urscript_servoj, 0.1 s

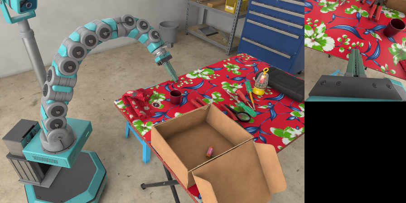R joints -45 9 -2 16 -41 26 -97, 617 286 757, 60 -36 -71, -51 -86 0, 0. Torso joints 204. Camera 701 -690 1372, -16 77 -62, 98 20 0
servoj([-0.7832, 0.1637, -0.0311, 0.2802, -0.7221, 0.4619, -1.6974])
rq_move(254)
set_torso([0.204])

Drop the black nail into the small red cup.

servoj([-0.7858, 0.1638, -0.0291, 0.2710, -0.7215, 0.4712, -1.7206])
rq_move(255)
